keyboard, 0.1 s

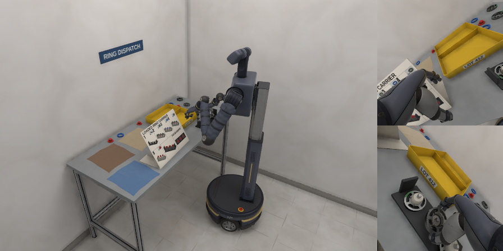R 171 1183 2156, 0 100 0, -98 0 21, 64, tips 15 7 125, 24 86 126, 7 86 126, -10 42 56, -22 42 51. L 31 1063 1886, 0 100 0, 89 0 -46, 82, tips 15 2 125, 23 -95 126, 6 -96 126, -10 -41 66, -22 -40 59. Base. Camera 1246, 0 51 86, 100 0 0

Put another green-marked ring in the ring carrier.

R> f2 x15
